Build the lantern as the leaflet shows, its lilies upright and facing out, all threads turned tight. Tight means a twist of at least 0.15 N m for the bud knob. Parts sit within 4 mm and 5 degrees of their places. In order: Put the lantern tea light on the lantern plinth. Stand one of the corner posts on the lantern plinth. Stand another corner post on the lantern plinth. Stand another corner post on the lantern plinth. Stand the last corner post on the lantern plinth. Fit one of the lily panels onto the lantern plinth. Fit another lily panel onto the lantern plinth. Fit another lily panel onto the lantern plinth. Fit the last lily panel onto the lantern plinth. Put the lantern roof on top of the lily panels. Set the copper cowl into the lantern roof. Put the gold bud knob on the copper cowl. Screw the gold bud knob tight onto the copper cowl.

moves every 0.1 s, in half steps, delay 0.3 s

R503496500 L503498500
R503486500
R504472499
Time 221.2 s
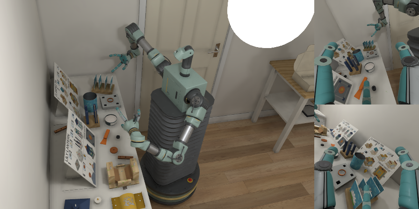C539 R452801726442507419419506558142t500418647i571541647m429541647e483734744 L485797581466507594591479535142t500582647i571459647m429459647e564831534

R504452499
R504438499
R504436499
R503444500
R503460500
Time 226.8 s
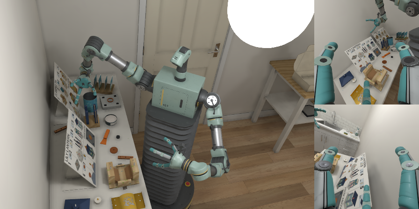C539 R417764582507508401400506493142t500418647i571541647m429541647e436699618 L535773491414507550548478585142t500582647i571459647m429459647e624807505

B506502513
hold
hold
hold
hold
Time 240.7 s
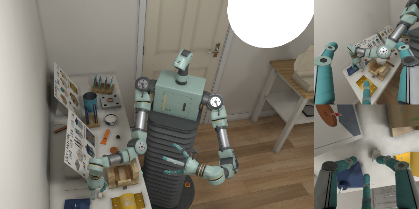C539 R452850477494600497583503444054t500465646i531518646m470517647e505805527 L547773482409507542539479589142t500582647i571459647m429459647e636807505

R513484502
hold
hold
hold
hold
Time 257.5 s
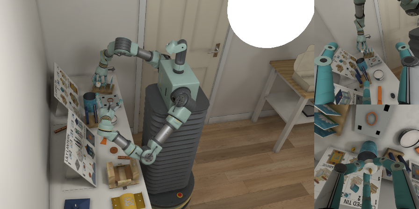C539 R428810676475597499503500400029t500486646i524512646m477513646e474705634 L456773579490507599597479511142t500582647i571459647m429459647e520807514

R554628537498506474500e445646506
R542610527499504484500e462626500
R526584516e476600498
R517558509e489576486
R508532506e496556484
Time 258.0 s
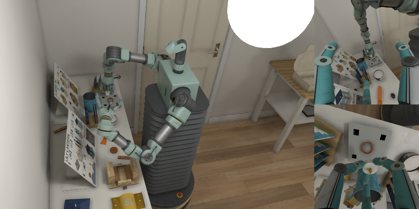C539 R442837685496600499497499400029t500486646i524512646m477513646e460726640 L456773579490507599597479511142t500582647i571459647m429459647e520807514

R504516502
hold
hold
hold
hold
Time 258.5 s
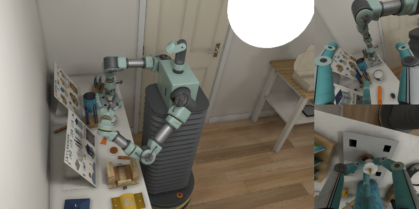C539 R446849687500600499496499400029t500486646i524512646m477513646e457741639 L456773579490507599597479511142t500582647i571459647m429459647e520807514

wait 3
R503502506
R503504509
R503506511i483493492m518491491
R503506511
hold
hold
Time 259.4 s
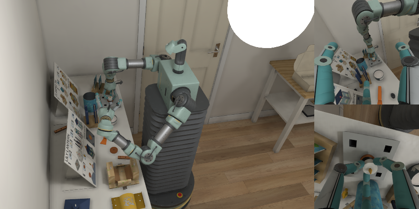C539 R446849687500600499496499400029t500486646i524512646m477513646e457742639 L456773579490507599597479511142t500582647i571459647m429459647e520807514

hold
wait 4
R501500501497502500500
R500502500
R500504500
R501506499
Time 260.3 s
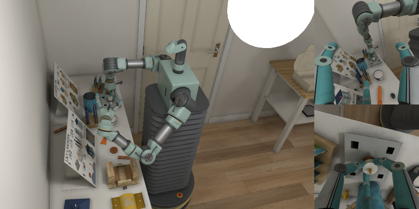C539 R446850689500600499496499400029t500486646i523513646m477512646e456743640 L456773579490507599597479511142t500582647i571459647m429459647e520807514

R503508500
R503508500
hold
hold
hold
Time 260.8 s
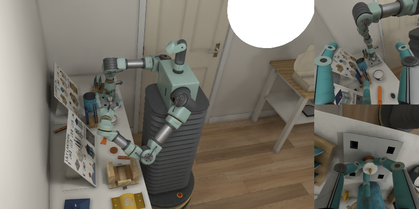C539 R445852689500600498495498400029t500486646i523513646m477512646e456744641 L456773579490507599597479511142t500582647i571459647m429459647e520807514

hold
Re498498504
Re495486518
R501498501e494474528
Rt500506497i490495496m511495495e494472531
Rt500501500i498499500m502499500
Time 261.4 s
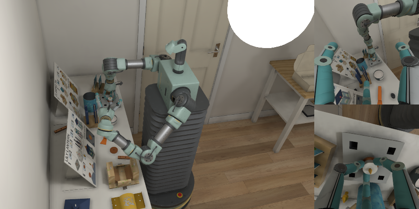C539 R445853689500600498495498400029t500486646i523513646m477512646e456745641 L456773579490507599597479511142t500582647i571459647m429459647e520807514

Rt500499500i501501500m499500500
Rt500498500i502501500m498501500
Rt500497500i502502500m497502500
R503498500t500491500i505503500m495503500
Rt500486500i506504500m493505500
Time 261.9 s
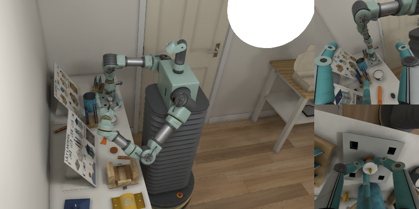C539 R445853689500600498495498400032t500484646i525514646m476513646e455740645 L456773579490507599597479511142t500582647i571459647m429459647e520808514

Ri503502500m497503500
Ri499500500m501500500
Ri497498500m503498500
hold
Rt500499501
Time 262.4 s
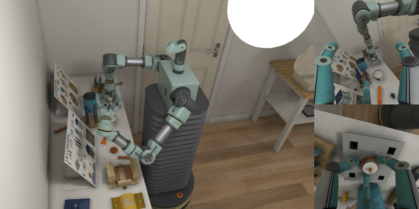C539 R445853689500600498495498400051t500470646i531517646m470517646e455740646 L456773579490507599597479511142t500582647i571459647m429459647e520808514

R503490500
R503470500
R503440500
R501404501e520420492
R501376501e530398491
R501360501e540386487
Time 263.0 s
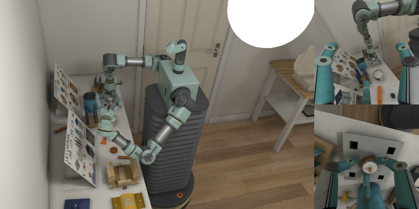C539 R445852689500600498495498400047t500468647i528515646m472516646e455739645 L456773579490507599597479511142t500582647i571459647m429459647e520808514

R506354500
R508352500500500503500
R514352500501500507500
R523354498504500513500e577394471
R530360497505500517500
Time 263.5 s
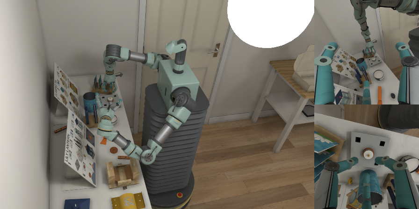C539 R445830689499600498495498400047t500468647i528515646m472516646e461720643 L456773579490507599597479511142t500582647i571459647m429459647e520807514

R537372495505500520500
R537394495505500520500
R533426497507500519500
R526456498505500514500
hold
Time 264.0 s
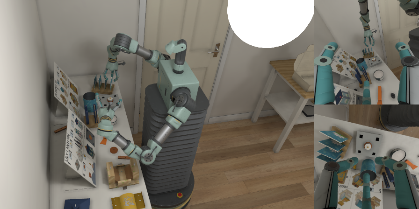C539 R449802688491600500495500400047t500468647i528515646m472515646e476699638 L456773579490507599597479511142t500582647i571459647m429459647e520807514

hold
hold
hold
hold
hold
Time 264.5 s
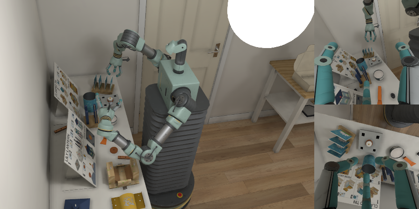C539 R453793687482598503495502400047t500468647i528515646m472515646e485692634 L456773579490507599597479511142t500582647i571459647m429459647e520807514

R512520513497500491500t500506500i496499501m503498501 L513498482500494500500
R523546527498502480500e451528533 L525498460500488500500
R543584551498504466500i496498500m504498500e417556557 L542498425500478500500
R560608572498508455500t500502499 L555498401500472500500
R583616590500512448500t500506498i492495497m508496497 L565496383500468500500
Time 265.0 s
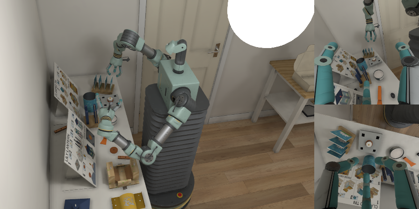C539 R454794688484599503495502400043t500472647i526515647m474515647e485692635 L457773578489507599597479512142t500582647i571459647m429459647e521808514

R601608603501514443500t500502499i497498499m503499499 L570496379500466500500
R617586612504518444500t500505499i494497498m506497498 L565496386500468500500e613504451
R631564618507520446500t500497501i502501501m498501501 L559496397500470500500e600502463
R641538617510520446500 L547496419500478500500
R648518616511522448500e451596585 L535496441500484500500
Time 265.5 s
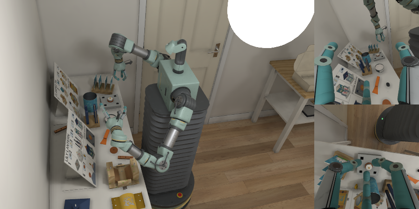C539 R467814703515599502489504401029t500478646i520511645m480512645e467707648 L466773558470507595593478531142t500582647i571459647m429459647e539810503

R653494609513522449500e463590580 L521498467
R654476602513524449500e471582580
R655454593515524449500e481578579 L504498496500498500500
R655438585515524449500
R654420575515524449500
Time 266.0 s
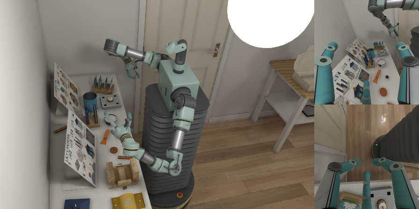C539 R496820725549587503478515404034t500475646i521512646m478512646e454726667 L474773544458507590588478543142t500582647i571459647m429459647e555810498

R651406563517526451500
R644390550517528451500
R638378537515528452500
R630366523515530452500
R621358509517530454500
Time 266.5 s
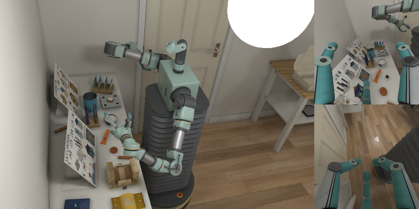C539 R526806740575567500470533411034t500475646i521512646m478512646e452740682 L474773544457507590587478543142t500582647i571459647m429459647e556810498

R613350494517532454500e513538560
R602344480517532454500e514536556 Le496500501
R590340467517534454500e516532554 Le496502501
R578338454517536454500
R565336438515538455500
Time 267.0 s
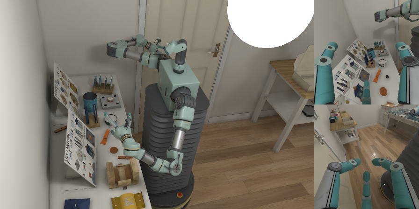C539 R550779743590541489466553422034t500475646i521512646m478512646e453748696 L474773544457507590587478543142t500582647i571459647m429459647e556810498

R554336426517538457500
R539340413517540459500
R526344403517542459500
R510350391518544461500
R494356384517544462500
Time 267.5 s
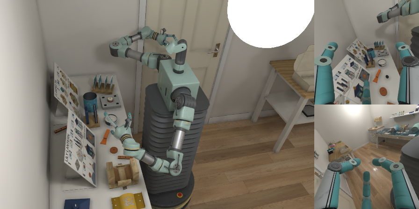C539 R564747733594516470467570437034t500475646i521512646m478512646e457753707 L474773544457507590587478543142t500582647i571459647m429459647e555810498

R481366375518544464500
R467374369519546465500
R453386363519546468500e534508553
R440398358519548468500e535502552
R427412357519548471500
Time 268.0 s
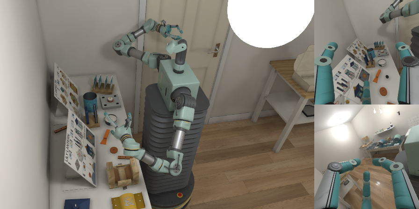C539 R565718710583499445471585456034t500475646i521512646m478512646e463757719 L474773544457507590587478543142t500582647i571459647m429459647e555810498

R416424354521548472500
R405438356522548474500
R395452357523548475500
R385468361525548477500
R377482365526548478500
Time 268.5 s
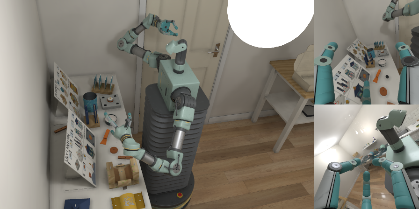C539 R551700682562494422479595477034t500475646i521512646m478512646e470756729 L474773544457507590587478543142t500582647i571459647m429459647e555810498

R372496371527546479500
R369510376529544481500e519458517
R364522383530544482500e503456500
R360534390530544482500
R357546396532542484500
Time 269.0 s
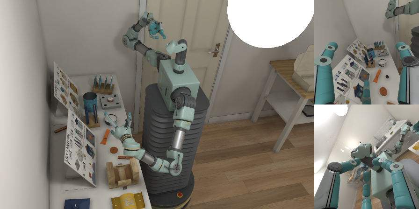C539 R527695655535503406490599499034t500475646i521512646m478512646e478751738 L474773544457507590587478543142t500582647i571459647m429459647e555810498

R357558404534540484500
R358570412536538485500
R358580420536538485500
R359590427536536485500
R362598436537536487500
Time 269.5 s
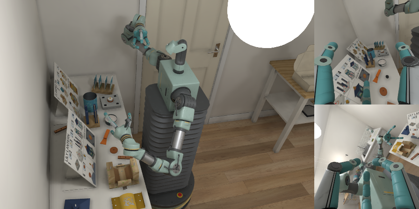C539 R498704633510521403504598522034t500475646i521512646m478512646e476743736 L474773544457507590587478543142t500582647i571459647m429459647e555811498

R366606443540534487500
R368614451540532487500
R371620460543532487500
R373626469543530487500
R379632477546530487500
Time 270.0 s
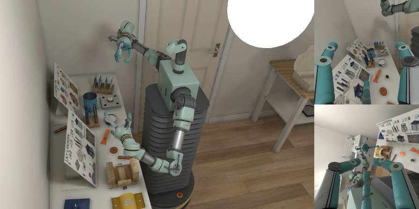C539 R470723620492545411521588542034t500475646i521512646m478512646e470741728 L474773544457507590587478543142t500582647i571459647m429459647e555811498

R383638487547530488500
R387642497547528488500
R389644509548528490500
R393646521550528489500
R397648531551528490500
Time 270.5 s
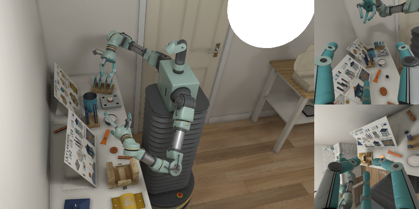C539 R445750615481570431539570560034t500475646i521512646m478512646e464741719 L474773543457507590587478543142t500582647i571459647m429459647e555811498

R400648543554528490500
R404644553554528490500
R414628560553526491500
R426610562547524494500
R445580552538518497500
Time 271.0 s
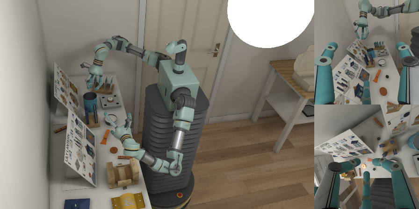C539 R424780621478590462555544571034t500475646i521512646m478512646e459743710 L474773543457507590587478543142t500582647i571459647m429459647e555811498

R462554541527514499500
R478530526517508500500
R488516517
R496506510504502499500
hold
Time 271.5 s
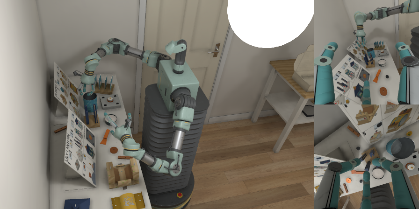C539 R411798631478597490566522572034t500475646i521512646m478512646e455744701 L474773543457507590587478543142t500582647i571459647m429459647e556811498

hold
hold
R503498500
hold
hold
